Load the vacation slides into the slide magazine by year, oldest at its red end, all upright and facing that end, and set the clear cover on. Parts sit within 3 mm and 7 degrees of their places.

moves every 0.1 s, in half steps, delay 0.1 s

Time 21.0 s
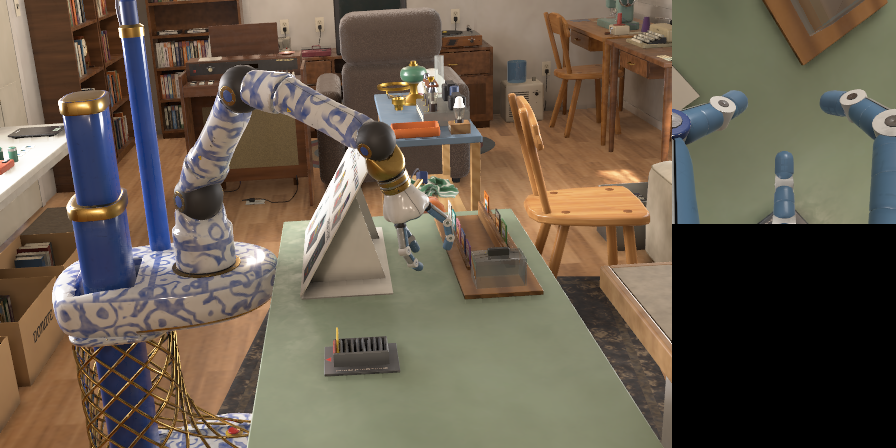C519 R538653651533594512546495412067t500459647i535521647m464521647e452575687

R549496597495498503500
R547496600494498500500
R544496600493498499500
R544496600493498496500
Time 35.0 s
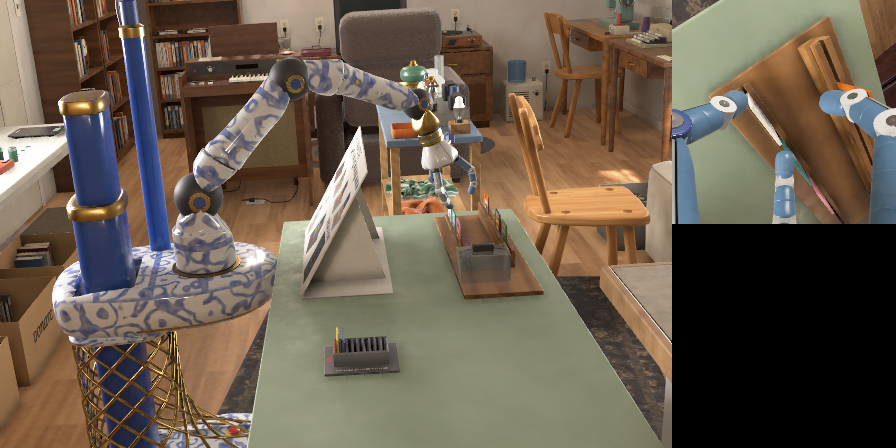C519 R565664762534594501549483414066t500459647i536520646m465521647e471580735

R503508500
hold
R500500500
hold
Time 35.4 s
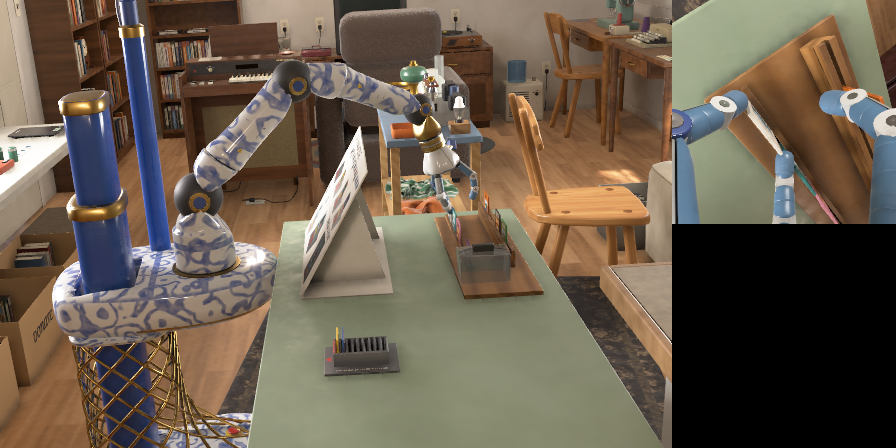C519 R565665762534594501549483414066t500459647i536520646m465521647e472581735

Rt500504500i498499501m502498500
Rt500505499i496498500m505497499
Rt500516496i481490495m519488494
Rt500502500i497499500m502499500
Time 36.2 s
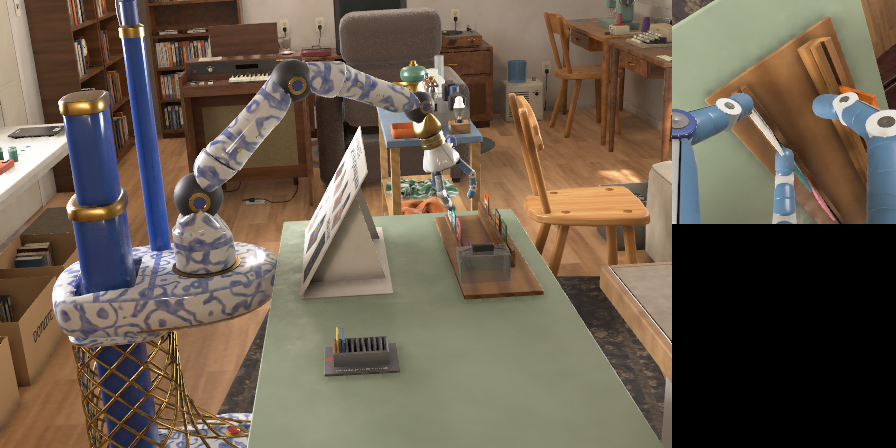C519 R565662761534594501549483414057t500463647i531518646m468519647e470580735

R471460447502506507500m500499500
R468470423504508511500
R465482408504508514500
R466490398504508514500m501498499
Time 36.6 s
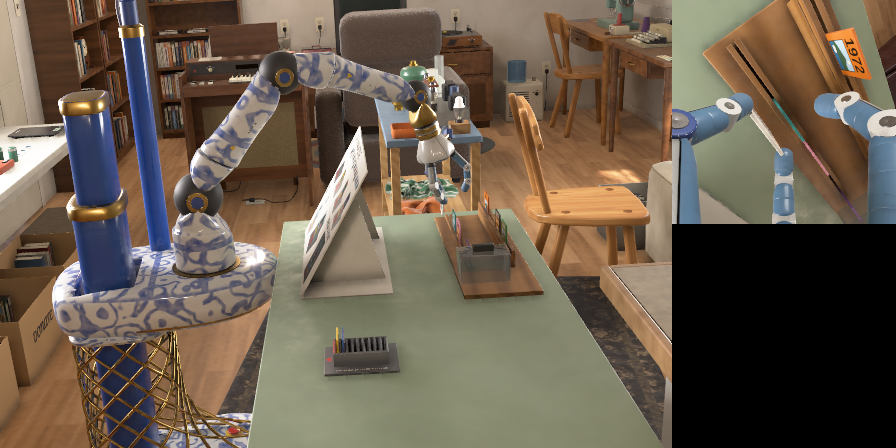C519 R558655746528596502545489411058t500463647i531518646m467519647e464574727

R467496396504508514500t500500499
R471498395504506514500
R473496396502506513500t500501499
R474496397499504510500m501499500
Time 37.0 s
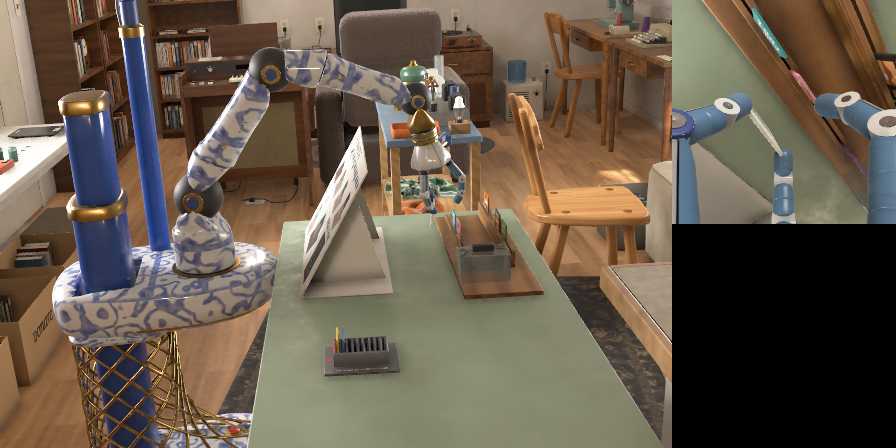C519 R550654723519598504541496409058t500462646i531518646m468518646e461571717

R475496396498502509500t500503499i496497499m505498499
R478494395498502506500t500508498i489494497m511494497
R480492397498502506500t500513497i484491495m516491495
R478492395498502506500t500510498i490494497m511491496e497504461
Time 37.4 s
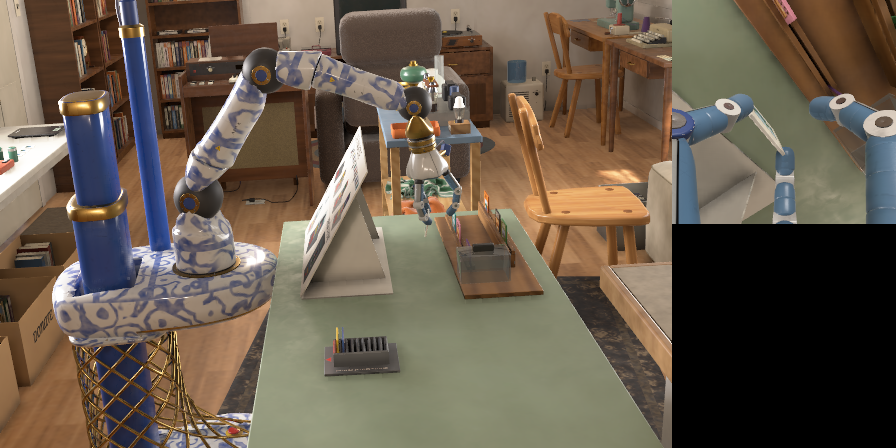C519 R545653700514599503540497409047t500465646i522513644m473519646e459571710

R478494395496502505500t500508499i498498500m506490498e497506461
R478496395496502505500t500505499i504502502m502490499e498508465
R478494398498502506500t500504499i506504502m500491499
R474496394498502506500t500503500i506504502m500494500
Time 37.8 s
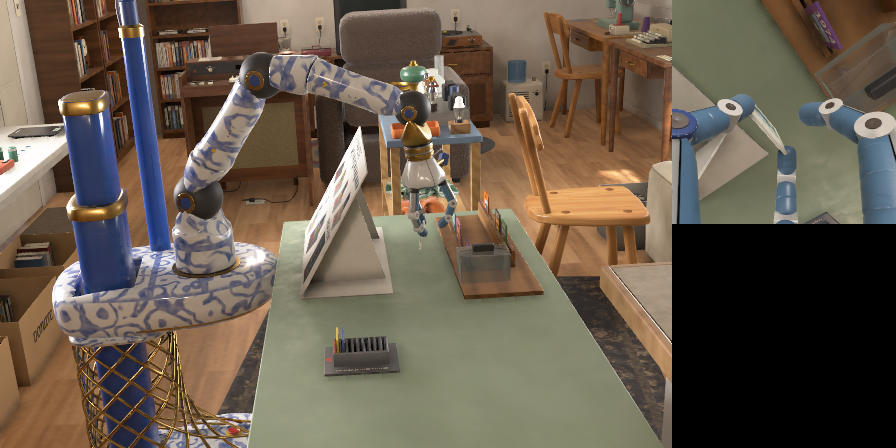C519 R540652677510599501539497408047t500464646i521512644m471519646e458572701

R473496396498502506500t500502500i505503502m500495500
R472496400498502506500i504502501m501497499
R468498398496502505500t500502499
R466498398i502501500m502498499
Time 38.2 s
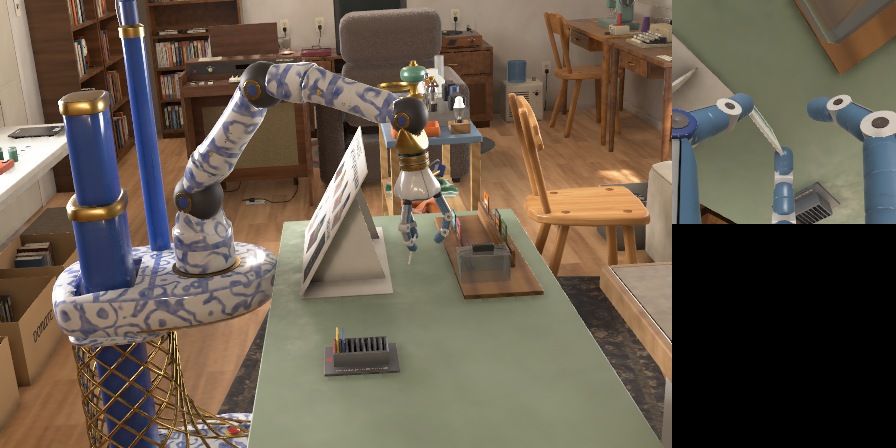C519 R534651656507600500538498408053t500464647i526515646m469518647e459575695

R463496401496500499500
R459496403492496494500t500502500i502501501m501498500
R455496407491494489500
R451494409490492487500t500501500m501498500
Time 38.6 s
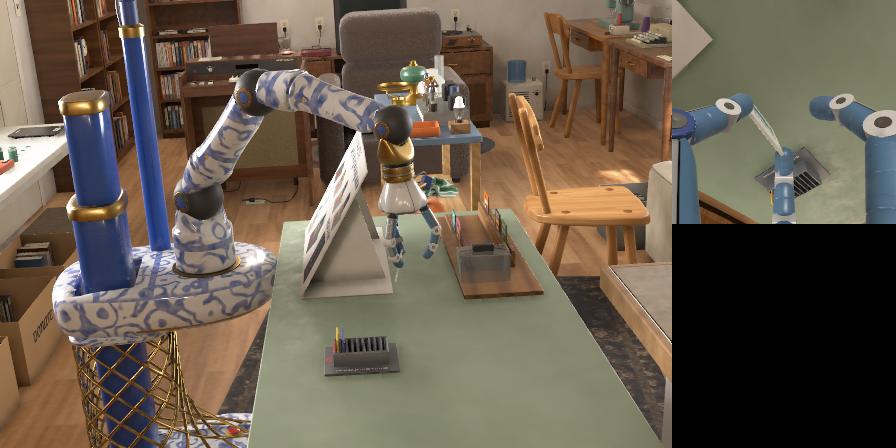C519 R525650634509600497540493408054t500463647i528516646m468518647e456578687

R448494409489490483500
R445494410488488480500
R443496410487488478500
R442502414488488480500
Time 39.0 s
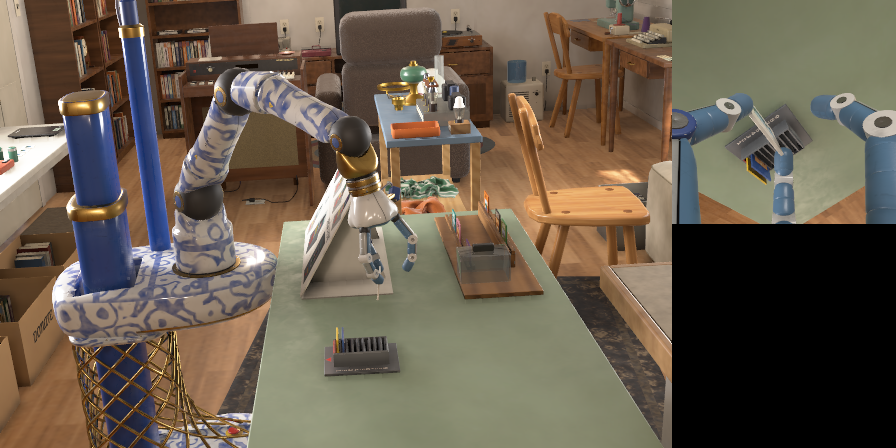C519 R513649614523597490545480413055t500463647i529517647m468518647e447576681

R445504417490490484500
R454508430493494489500
R464510443496496492500
R474508460
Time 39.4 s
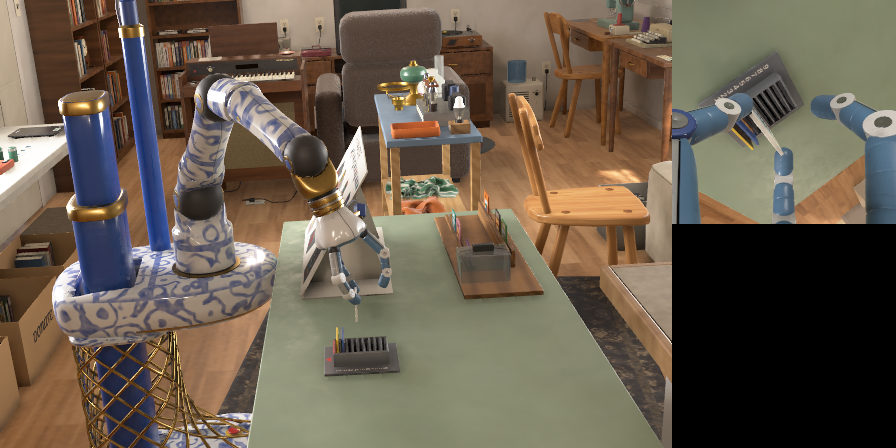C519 R502651597535593486548470418055t500463647i529517647m468518647e438577674

R482506472e490512478
R492502485
hold
hold
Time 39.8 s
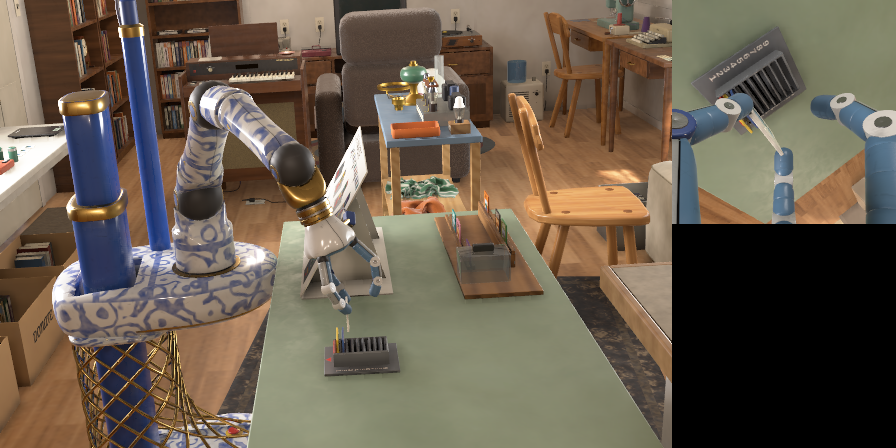C519 R499652592536592486548469418055t500463647i529517647m468518647e436579669

R500500500
R500502500
R502514501499500502500
R500524503
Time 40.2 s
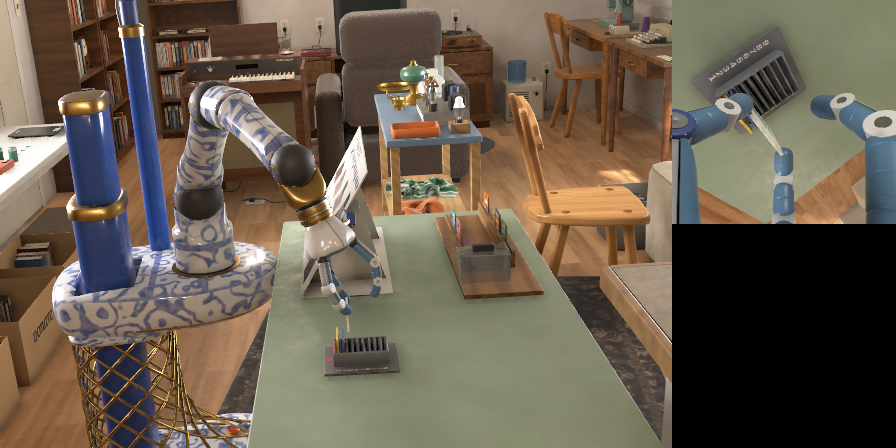C519 R499653592535593486549469418055t500463647i529517647m468518647e436580669

R499528502497500500500
R499526502
R500522500
R500518500
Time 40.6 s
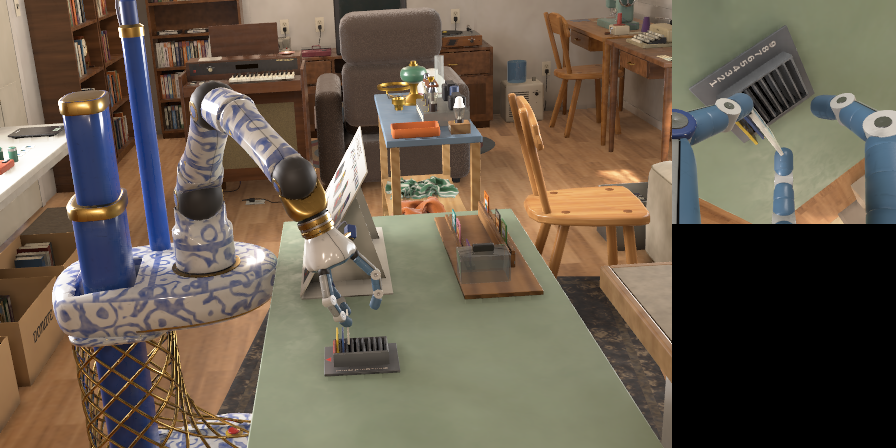C519 R499658592535592485549468419055t500463647i529517647m468518647e436580669

R500512503502500501500
R500508506503500500500
R500508500506500500500
R498510496508500499500
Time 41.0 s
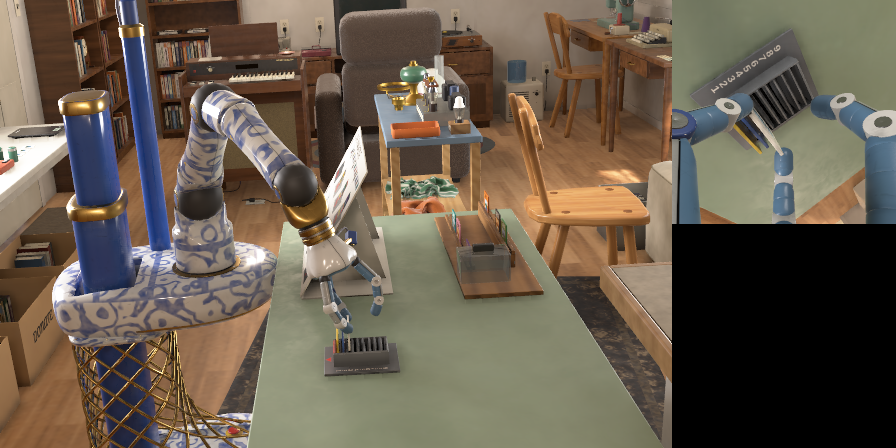C519 R499661593535593486549469418055t500463647i529517647m468518647e436580668

R499516492513500500500
R500520487517500501500
R501522490516500500500
R501518493511500499500
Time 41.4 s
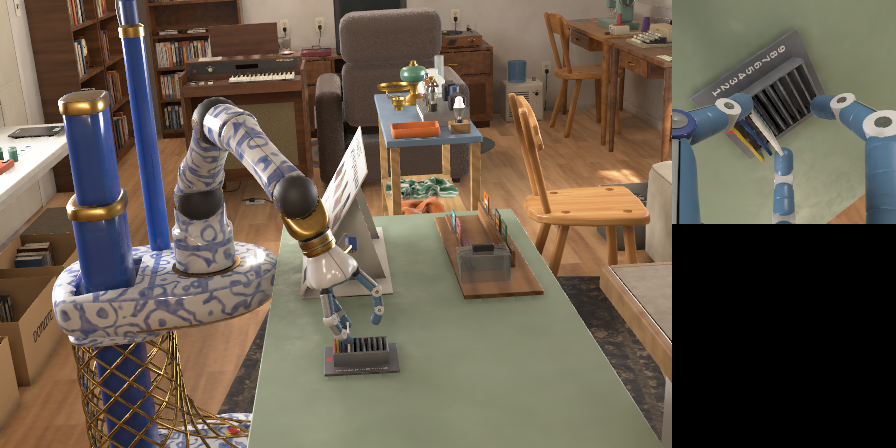C519 R499665591535594496549479415055t500463647i529517647m468518647e438587662

R500510497
hold
hold
Rm501499500
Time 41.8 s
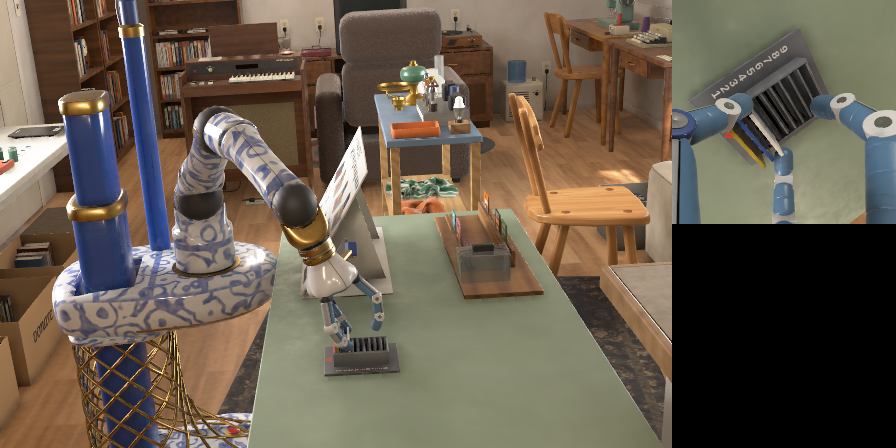C519 R499667590535594500549481415055t500463647i529517647m468518647e438590659

Rt500501500
Rt500499500m499500500
Rt500498500i501501500m499501500
Rt500497500i502501500m498501500
Rt500497500i503502500m497501500
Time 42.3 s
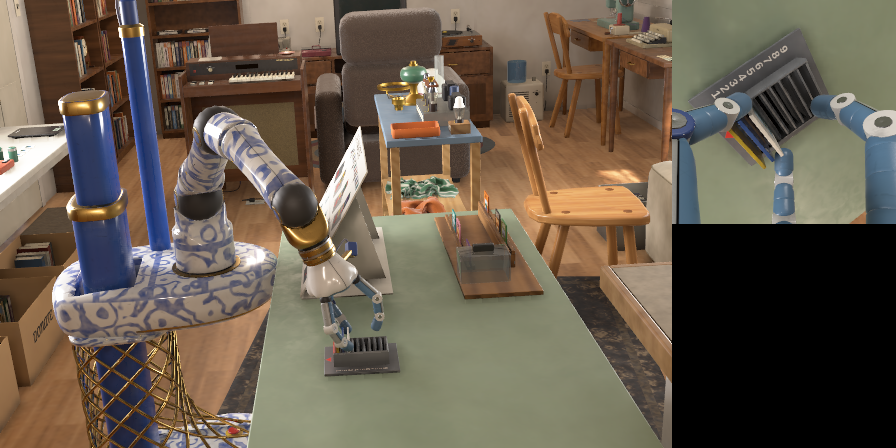C519 R499667590535594500549481415057t500462647i529517647m467519647e438590660

Rt500497500i506504500m497502500
hold
Rt500499500i504502500
hold
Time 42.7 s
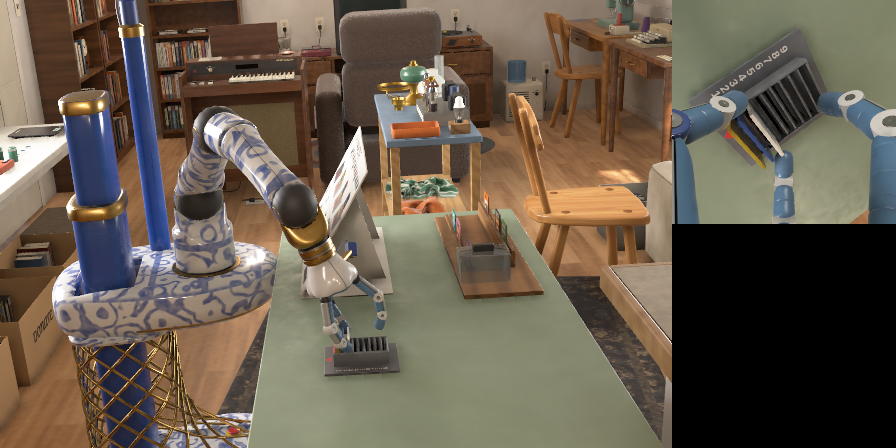C519 R499667590535594500549481415066t500459647i535521647m465521647e438590660

R500496500
R500482500
R503466503
R518456523
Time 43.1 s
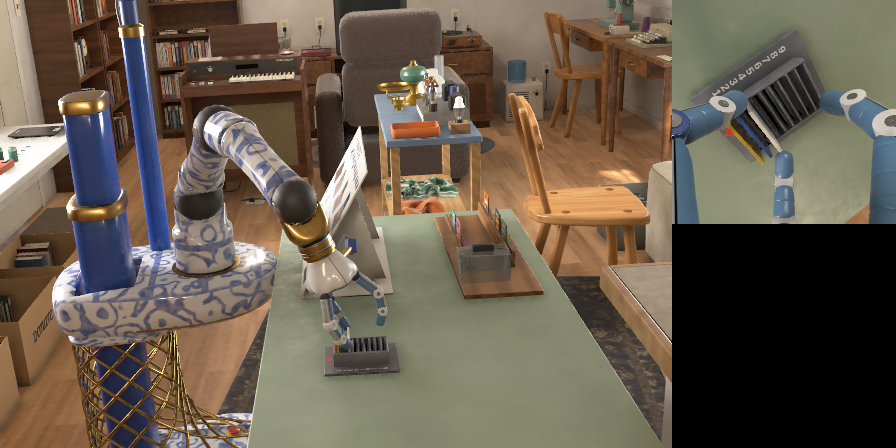C519 R499663591535594499549481415067t500459647i536521647m464521647e438589660

R534456544502498501500
R548466564
R559480579503500500500
R564486585504500498500
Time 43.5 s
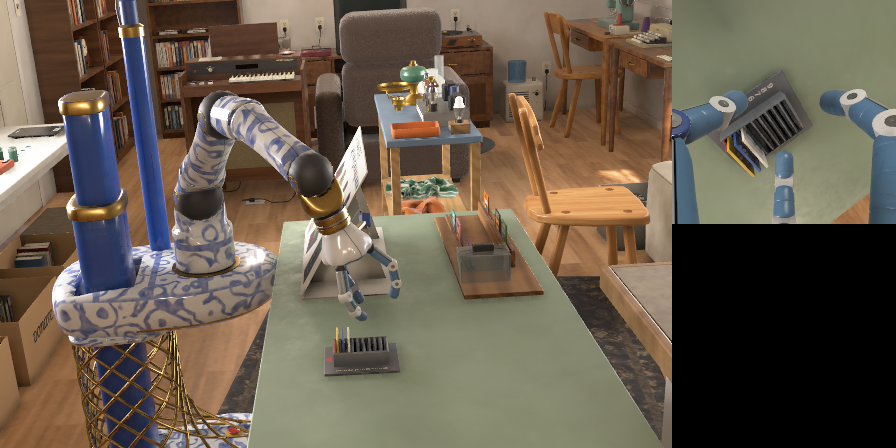C519 R508656601535594500549482415067t500459647i536521647m464521647e440584666

R564490585503498497500
R563490584503498497500
R563490584504498495500
R563490584504500493500
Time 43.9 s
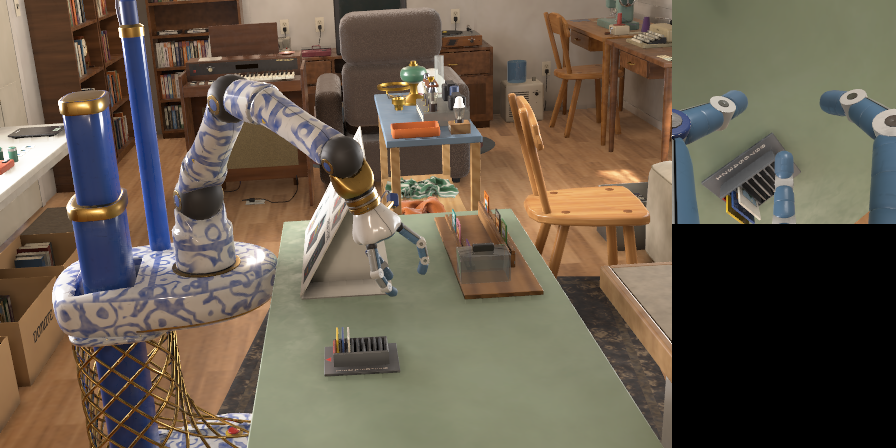C519 R522654620537593502549482415067t500459647i536521647m464521647e444578675

R561488586502500491500
R561488586502500491500
R561490586503500490500
R561490586503500490500
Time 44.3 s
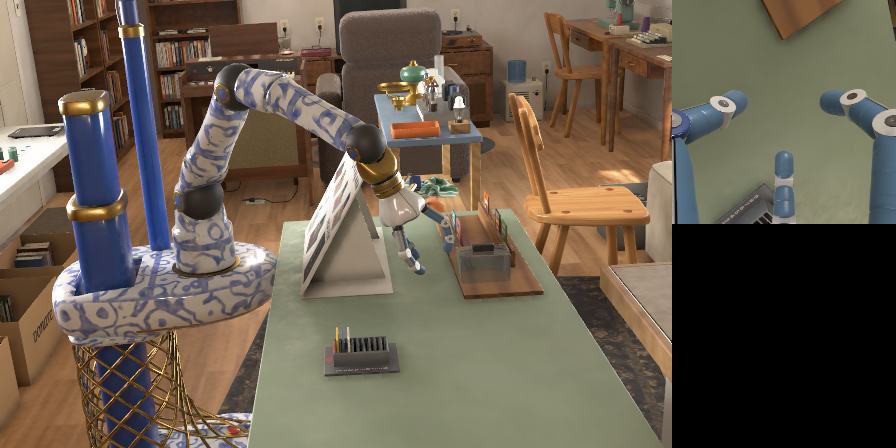C519 R536652639543590503548481414067t500459647i536521647m464521647e447574683

R560490584502500488500
R558492586502500488500
R557492585500500487500
R558492586499500486500e508494525
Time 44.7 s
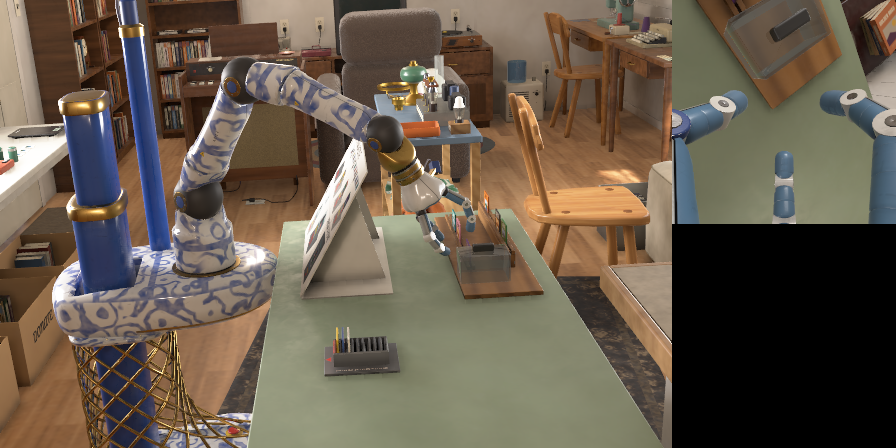C519 R550650658550587504546478414067t500459647i536521647m464521647e450572690

R559490589499500486500
R557490587499502486500
R556492589499502486500
R554496588498502487500
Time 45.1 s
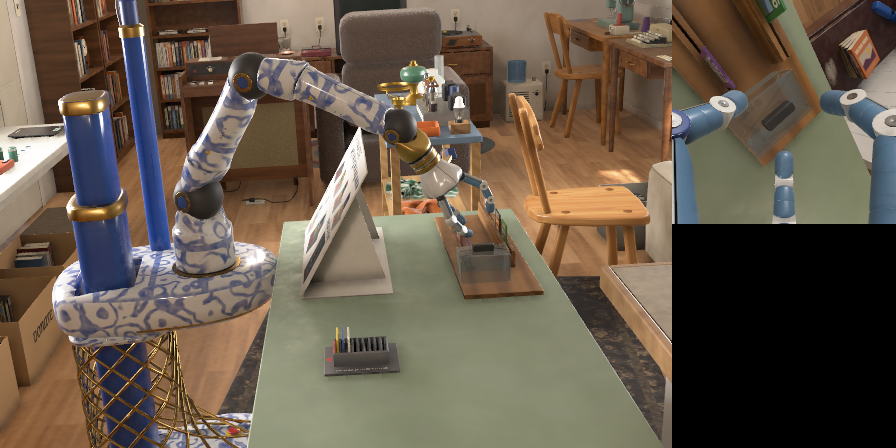C519 R563648677559581503542472414067t500459647i536521647m464521647e453571697

R553502583498502490500
R546506570498502493500
R536508554498500496500
R525508539
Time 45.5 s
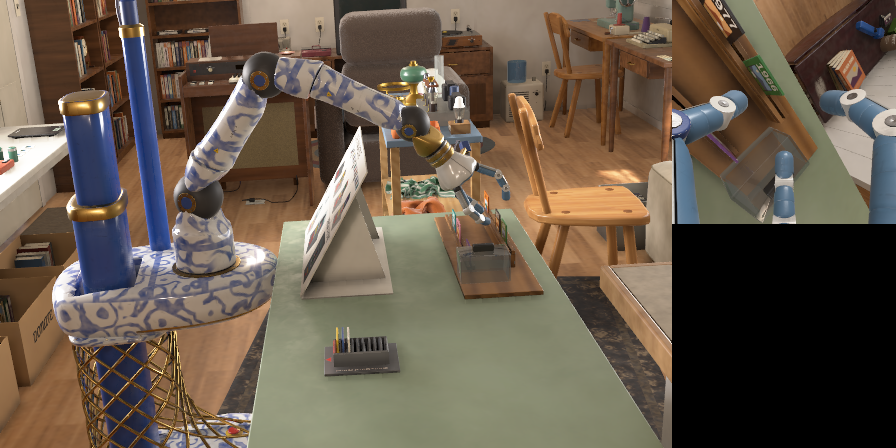C519 R575648694563577501540468414067t500459647i536520647m464521647e459572706

R517508527
R510504513
hold
hold
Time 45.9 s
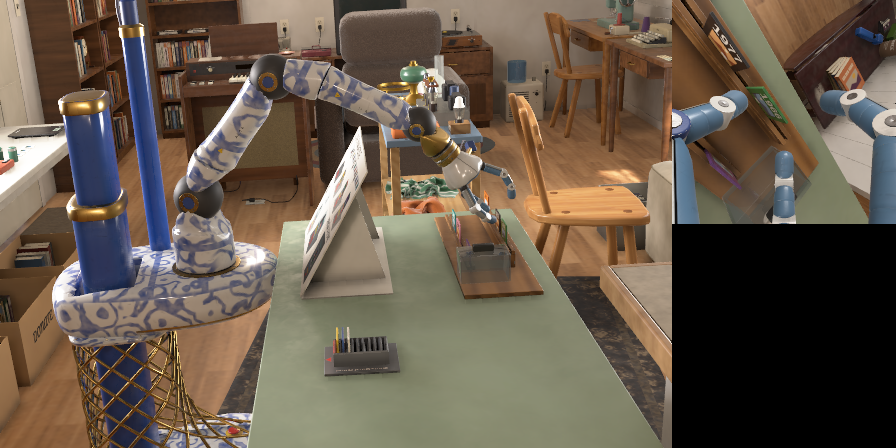C519 R578650699564577501540468414067t500459647i536520647m464521647e463574709

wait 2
R514512502500500497500
R530522502
R533526501
R524524502
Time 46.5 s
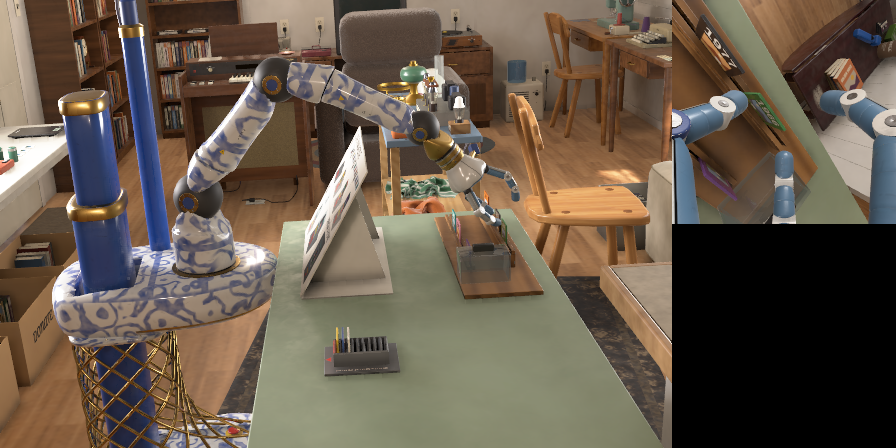C519 R582653699565576501539467414067t500459647i536520647m464521647e467577708

R517518501
R513512500
R506508500
hold
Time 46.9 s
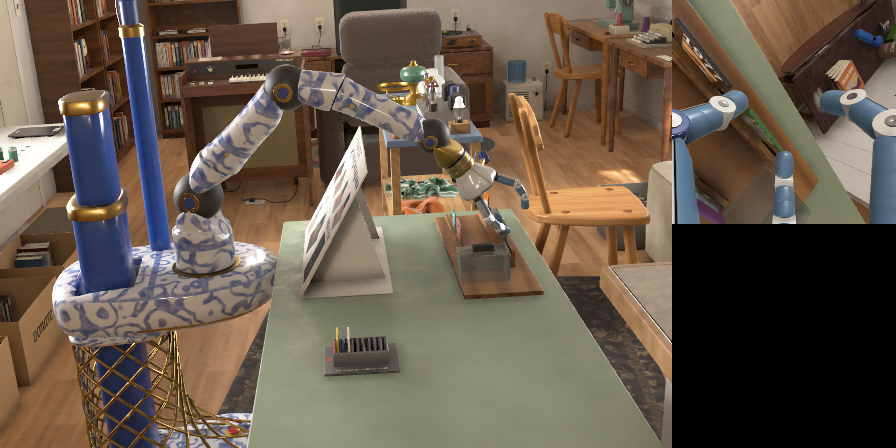C519 R586656699565576501539467414067t500459647i536520647m464521647e470580708

hold
hold
Rt500503500i497499500m503498500
Rt500504499i495497499m505497499
Rt500515496i481489494m519489494
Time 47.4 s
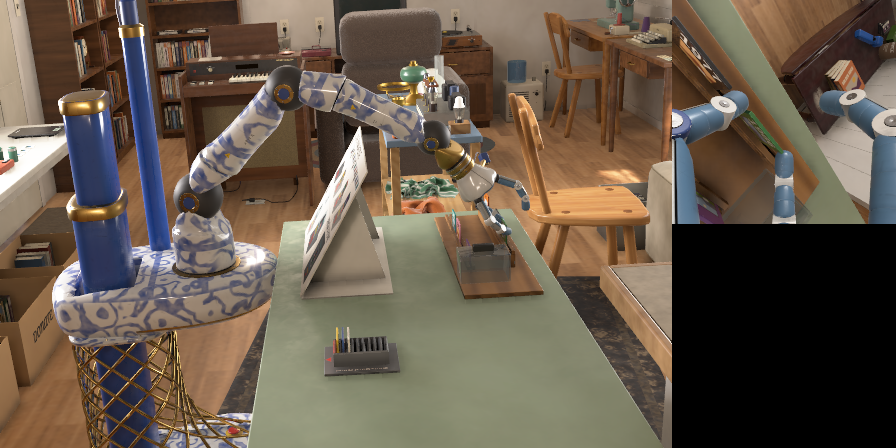C519 R586657699565576501539467414064t500460647i535520647m466520647e470580708

Rt500501500i498499500m502499500
R500496500t500510498i490494497m511492497
R500480500t500511498i493496498m511490496
R497464497t500508498i495497498m508492497
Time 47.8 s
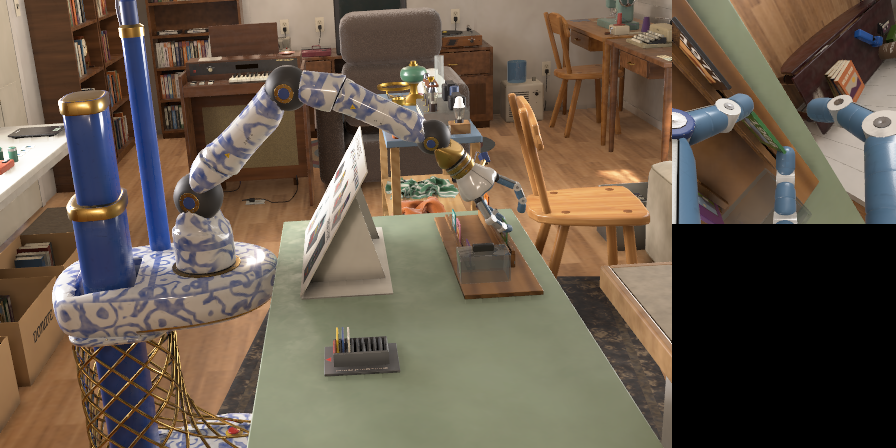C519 R586655699565576501539467414047t500465646i521512643m472519646e470580708

R483450480t500507499i501500501m505492498
R467446459497498503500t500505499i505503502m502492499
R452452439496498505500t500504499i505503502m500493499
R442464425495498506500t500503500i505503502m500494500
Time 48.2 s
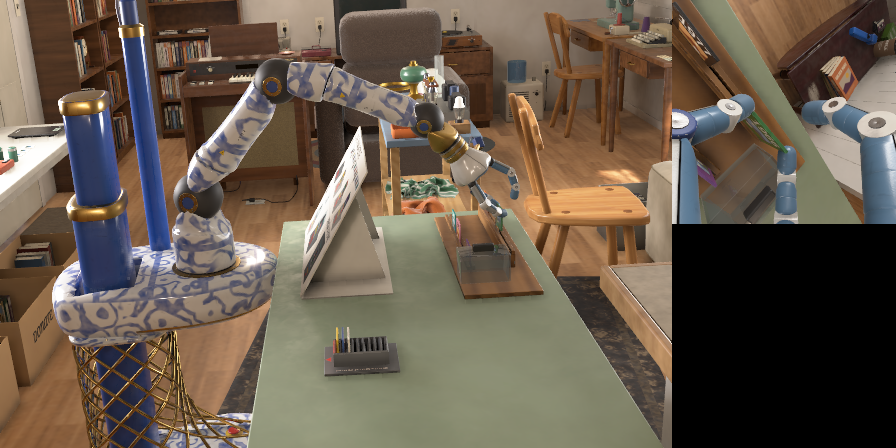C519 R581645693564577500540466415048t500464646i523513644m472519646e465576707

R439474417495498506500t500502500m501495500
R437482413498498506500i503502501m501497500
R436492412498498506500i503502500
R436498412498498506500t500502499
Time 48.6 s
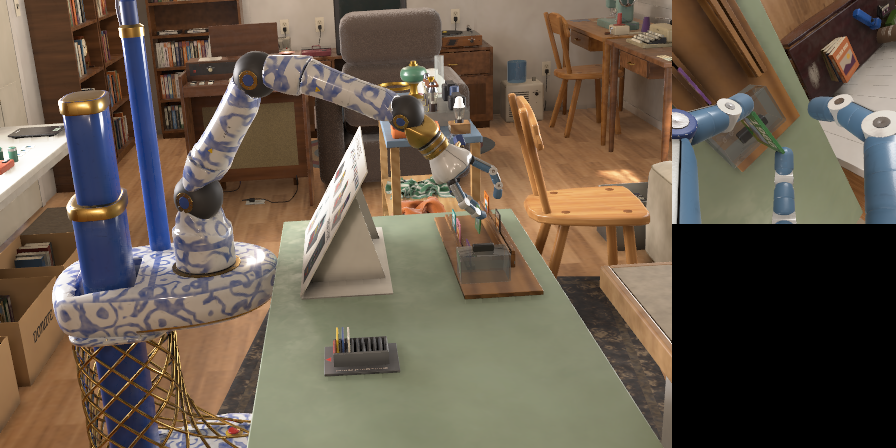C519 R567640675561579499543466416053t500464647i527516646m469518647e455571701

R437502413i502501500m502498499
R437506410500498503500
R437508413
R436508412
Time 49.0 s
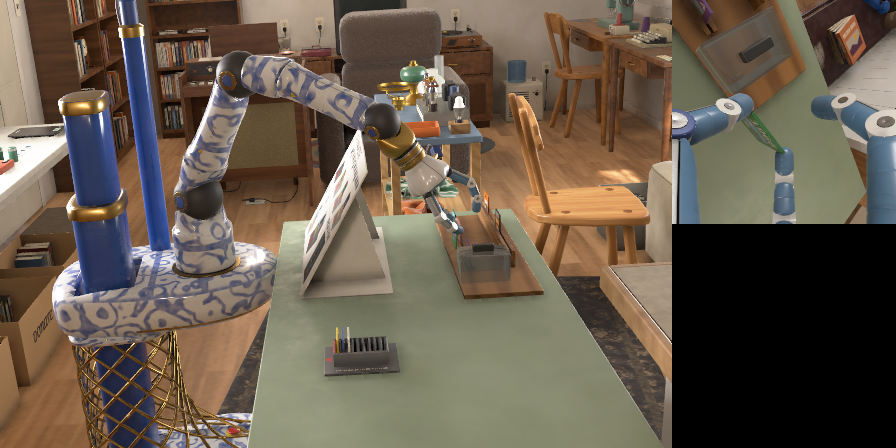C519 R552641655559581499545466417055t500464646i529517646m469518647e447569694

R433510415496500499500t500501500
R432510416494500498500
R432508416494502495500m501498500
R430508415492502494500e458502470
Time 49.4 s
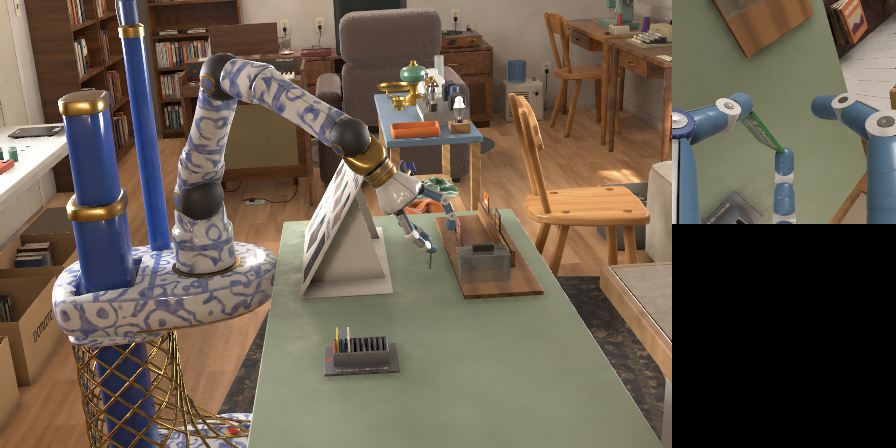C519 R535643634561579496544462418055t500463647i529517646m469518646e438569686

R429508417492502494500
R429508417492504494500
R430510418492504494500
R430510418495502493500
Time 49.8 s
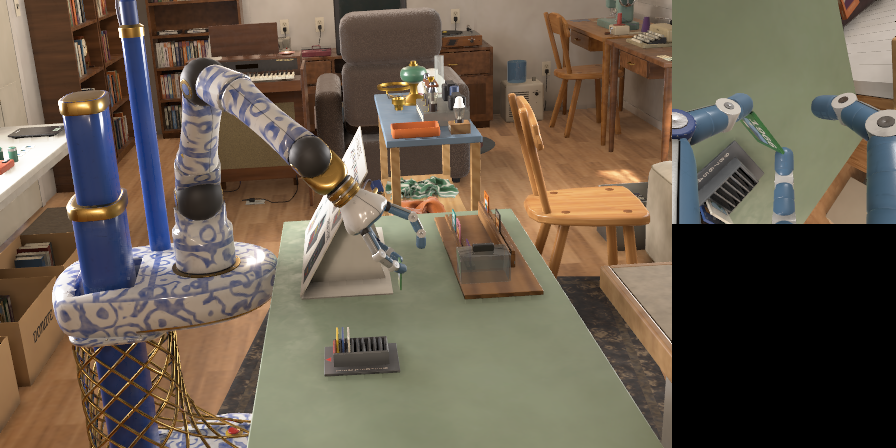C519 R519645615565575490540455420055t500463647i529517646m469518647e429570679

R430512418497502495500
R434514421497502495500
R443516434
R456514447498502499500
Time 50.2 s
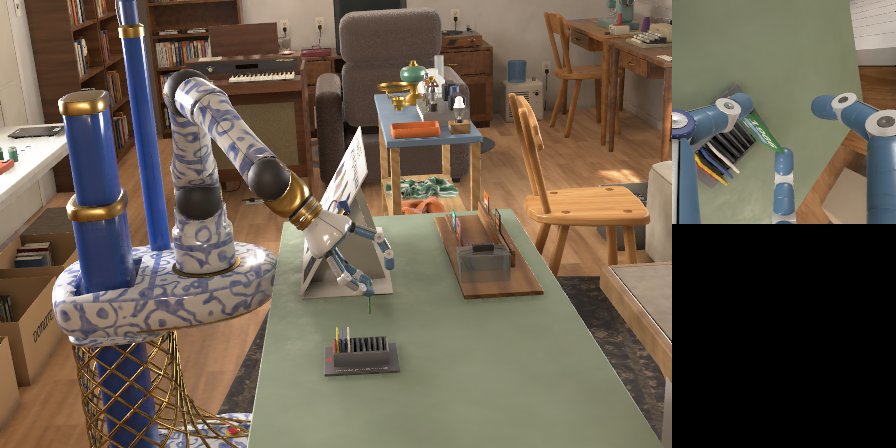C519 R505648599568573489538452421055t500463647i529517646m469518647e422575671

R470512461
R479510475
R489506488
hold
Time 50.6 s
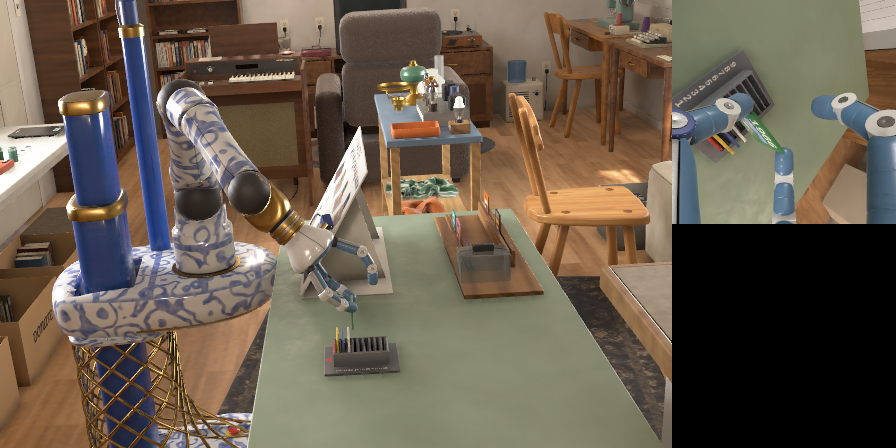C519 R500650593568572488537452421055t500463647i529517646m469518647e421577667

hold
hold
hold
R503500500501498498500
R506504500501496498500
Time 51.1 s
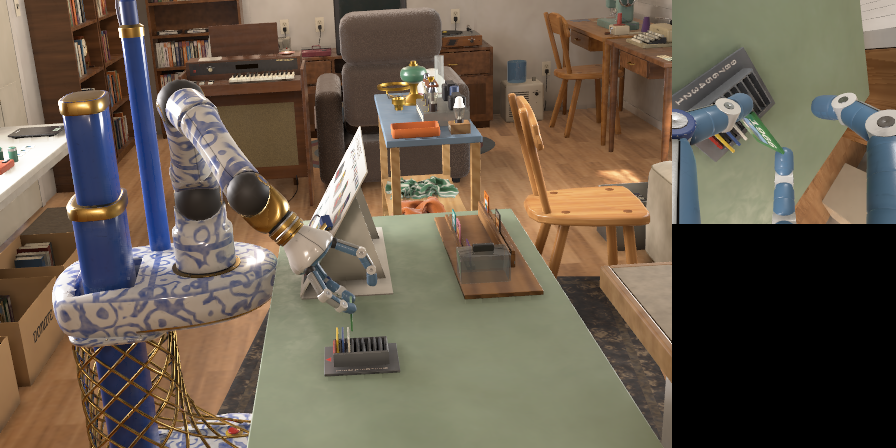C519 R500650592568572488537452421055t500463647i529517646m469518647e421578667

R504512498
R502520501
R500526500
R500528500
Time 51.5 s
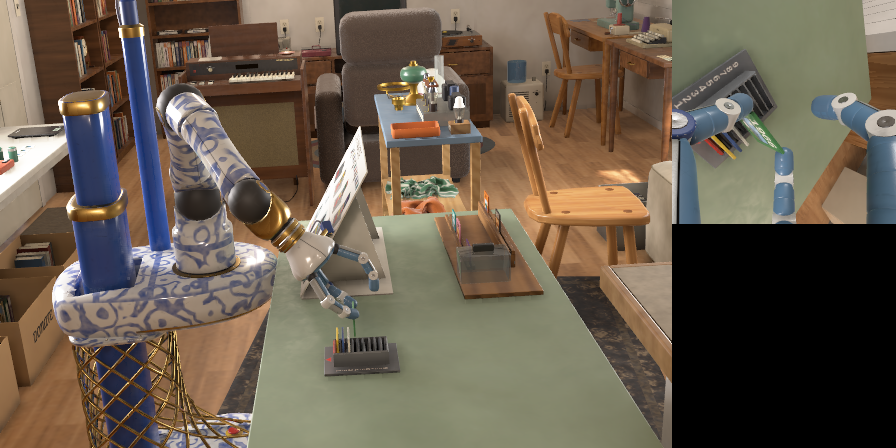C519 R501655592569572489538452421055t500463647i529517646m469518647e421580665

R500524500
R499518502
R499512502503500500500m502499500
R499508504
